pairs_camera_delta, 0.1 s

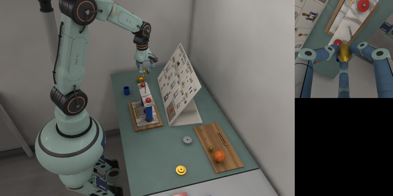R -16 -139 1221, 6 75 66, -96 21 -16, 20, tips 0 -17 146, 17 10 146, -15 8 146. Base. Camera 1010, -4 -75 -66

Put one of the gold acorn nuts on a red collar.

position x=-15 y=-4 z=+48 rotation rx=+0.1 ry=-3.3 rz=-2.4 grip=-15 thumb thumb_x=+0 thumb_y=+13 thumb_z=-6 index index_x=-16 index_y=-9 index_z=-8 middle middle_x=+14 middle_y=-9 middle_z=-8 | base forward=+0 left=+0 turn_left=+0.0
